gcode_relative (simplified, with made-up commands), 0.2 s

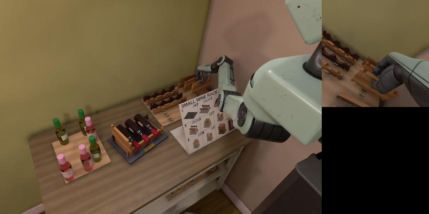R 772 -339 145, 7 0 -100, 99 13 7, 6, tips 19 43 148, 31 68 150, 8 68 150, -13 50 69. Base. Camera -141 429 1012, 63 -34 -70, -42 -91 6

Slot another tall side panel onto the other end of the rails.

G91 G1 X0.0 Y0.0 Z0.0 A0.0 B0.0 C0.0 S0.0
M100 (ring) 0.0 0.8 -1.5
